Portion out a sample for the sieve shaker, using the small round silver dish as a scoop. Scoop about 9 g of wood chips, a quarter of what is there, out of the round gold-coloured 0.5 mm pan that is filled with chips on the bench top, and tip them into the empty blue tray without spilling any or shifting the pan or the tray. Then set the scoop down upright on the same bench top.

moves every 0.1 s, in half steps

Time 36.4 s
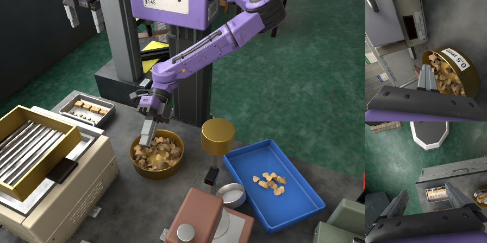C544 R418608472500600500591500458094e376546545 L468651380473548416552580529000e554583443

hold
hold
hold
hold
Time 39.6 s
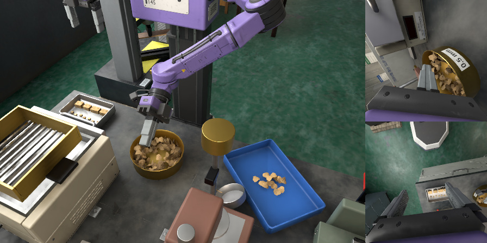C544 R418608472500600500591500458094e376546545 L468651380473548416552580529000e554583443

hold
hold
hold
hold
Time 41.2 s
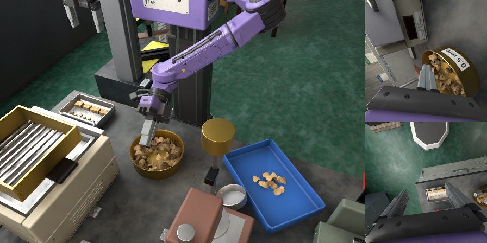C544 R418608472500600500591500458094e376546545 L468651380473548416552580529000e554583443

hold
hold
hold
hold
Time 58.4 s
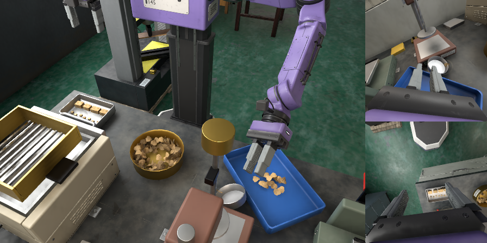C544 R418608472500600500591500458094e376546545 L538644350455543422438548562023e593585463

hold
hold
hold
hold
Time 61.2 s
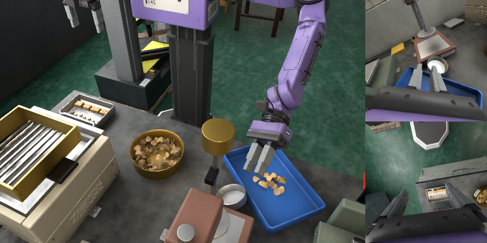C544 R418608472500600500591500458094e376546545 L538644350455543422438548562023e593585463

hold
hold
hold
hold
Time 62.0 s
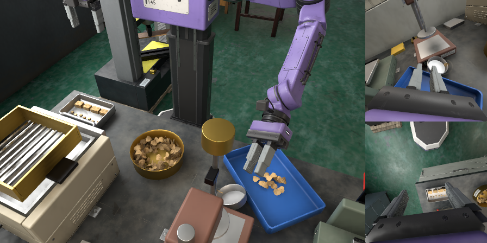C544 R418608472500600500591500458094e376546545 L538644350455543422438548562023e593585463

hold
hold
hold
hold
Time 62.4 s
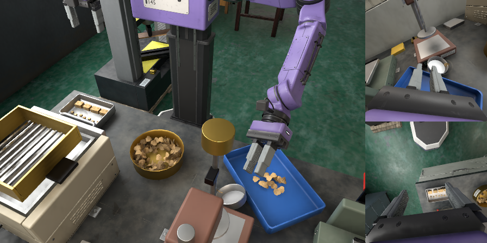C544 R418608472500600500591500458094e376546545 L538644350455543422438548562023e593585463

hold
hold
hold
hold
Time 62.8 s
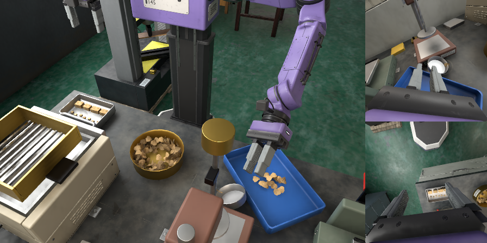C544 R418608472500600500591500458094e376546545 L538644350455543422438548562023e593585463

hold
hold
hold
hold
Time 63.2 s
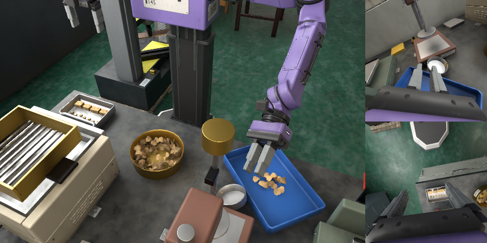C544 R418608472500600500591500458094e376546545 L538644350455543422438548562023e593585463

hold
hold
hold
hold
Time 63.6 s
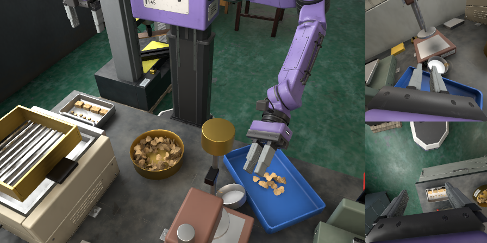C544 R418608472500600500591500458094e376546545 L538644350455543422438548562023e593585463

hold
hold
hold
hold
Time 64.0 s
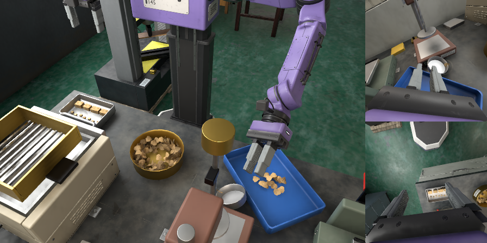C544 R418608472500600500591500458094e376546545 L538644350455543422438548562023e593585463

hold
hold
hold
hold
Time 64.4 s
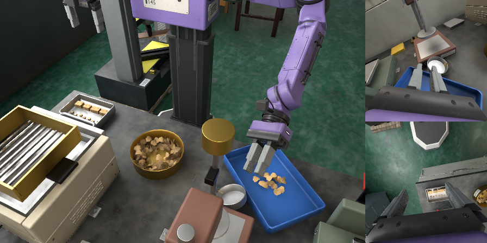C544 R418608472500600500591500458094e376546545 L538644350455543422438548562023e593585463

hold
hold
hold
hold
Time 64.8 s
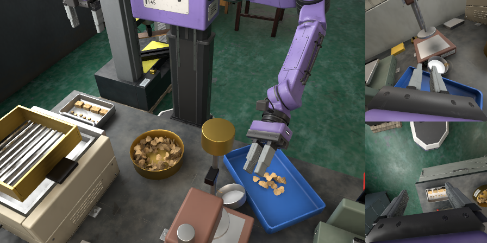C544 R418608472500600500591500458094e376546545 L538644350455543422438548562023e593585463

hold
hold
hold
hold
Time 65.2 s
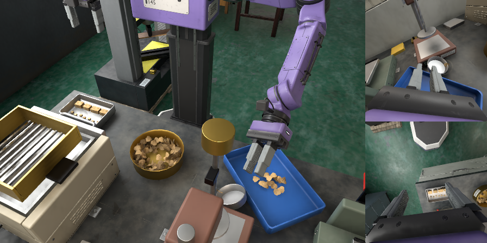C544 R418608472500600500591500458094e376546545 L538644350455543422438548562023e593585463

hold
hold
hold
hold
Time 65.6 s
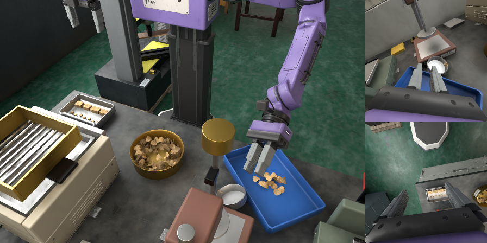C544 R418608472500600500591500458094e376546545 L538644350455543422438548562023e593585463

hold
L495502495
L490506485500500502500
L478516473503500504500
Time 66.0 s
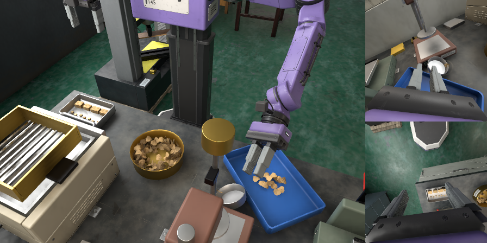C544 R418608472500600500591500458094e376546545 L538644350455543422438548562023e592585462

L468522460
L461528453503502504500
L461530453503502504500
L468530458
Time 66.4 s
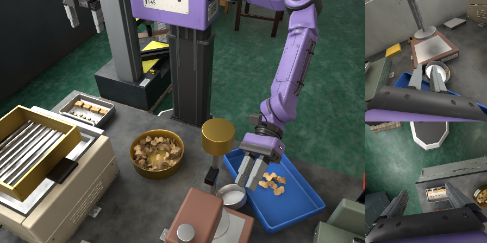C544 R418608472500600500591500458094e376546545 L532649343453543423437545563023e583584455

L476528463
L485526468
L490524471
L493520477
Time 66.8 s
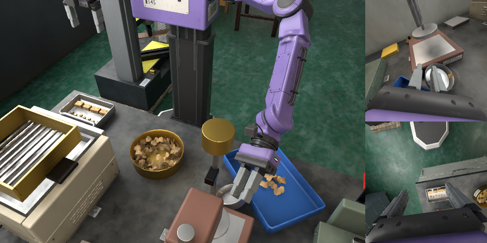C544 R418608472500600500591500458094e376546545 L529653338453543423437545564023e575586450

L494514485
L497508490
hold
hold
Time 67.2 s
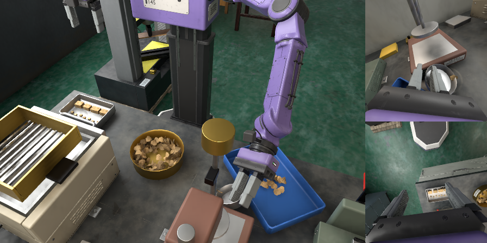C544 R418608472500600500591500458094e376546545 L528654336453543423437545564023e572587448

L500500500500500500494
hold
hold
L500500500500500500494
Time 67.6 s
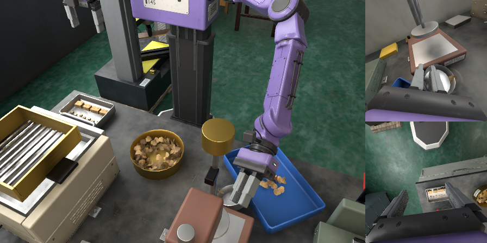C544 R418608472500600500591500458094e376546545 L528655336453543423437545564011e572587448

hold
L500500500500500500497
hold
L500500500500500500497
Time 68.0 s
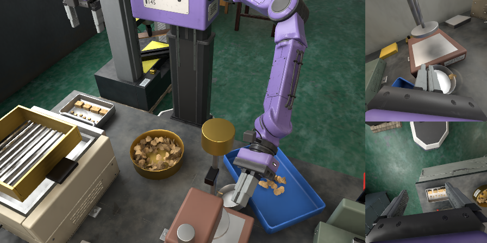C544 R418608472500600500591500458094e376546545 L528655336453543423437545564005e572587448

hold
hold
hold
hold
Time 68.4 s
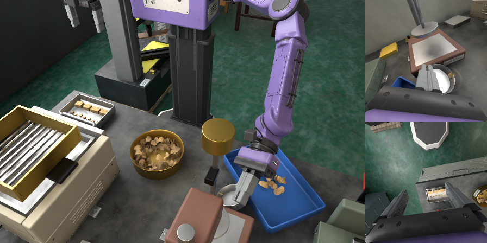C544 R418608473500600500591500458094e376546545 L529654337453543423437544564003e572587448

hold
hold
L496498499
L492492501
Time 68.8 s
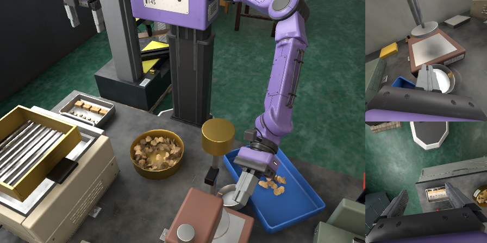C544 R418608473500600500591500458094e376546545 L529654337453543423437544564003e572587448

L485480510
L481470521
L478468530501498504500
L478472540505496507500
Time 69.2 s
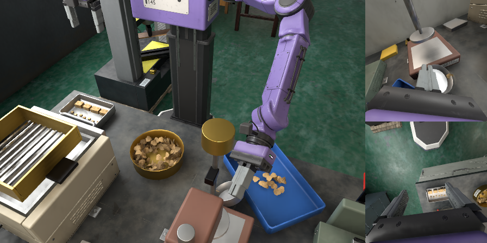C544 R417608472500600500591500458094e376546545 L526651339453543423437544563002e576586450

Re500500500 L478476546508494511500e569550544
Re500500500 L483476549508492513500e572568552
L487470563510488515500e576570564
R500500500 L492462580511484517500e572544566
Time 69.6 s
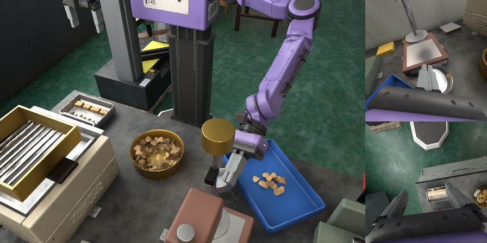C544 R418608472500600500591500458094e376546545 L523648348454545424431536563002e587594457

L486468597513480520497
L480480610514478524500
L471498620514478528500
L470514622517478530504
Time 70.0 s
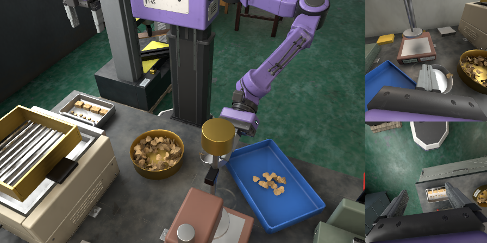C544 R418608472500600500591500458094e376546545 L521645363457545422422524557001e597597467

L469528618517478530500
L471538607516480526500
L476552586513484520500
L481560563510490515500
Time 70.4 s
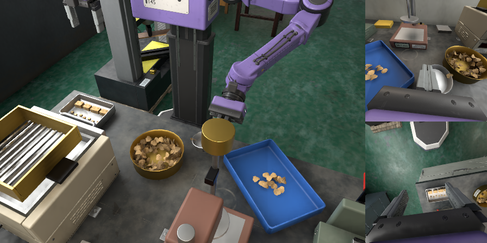C544 R418608472500600500591500458094e376546545 L517651381460546421413507549002e601596472

L488562540
L491558524
L496544511
L499530504500498500522
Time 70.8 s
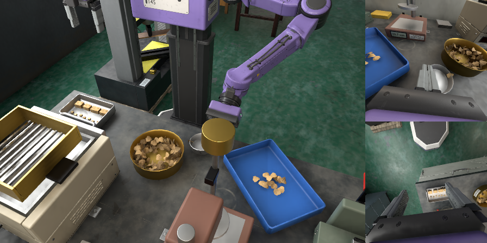C544 R418608472500600500591500458094e376546545 L516659384460546421412504547002e600598472

hold
hold
L498504500500500500500
L500500500
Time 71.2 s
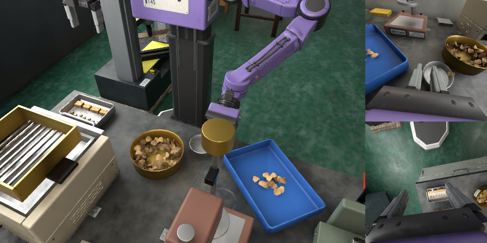C544 R417608472500600500591500458094e376546545 L515661385460547421412504547024e600599471

L502500502500492500500
L505498503502482500500
L507500507502462502500
L512500510504446501500
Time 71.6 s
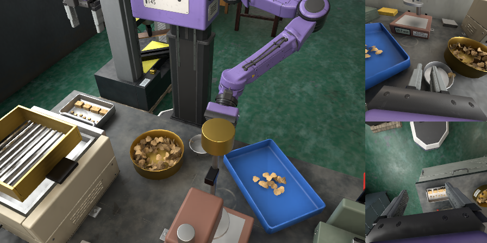C544 R418608472500600500591500458094e376546545 L516661385469547417407503537024e599599470

L513500516504430501500
L515500520505422503500
L513500522505420503500e437542445
L511500523503424504500e434544447
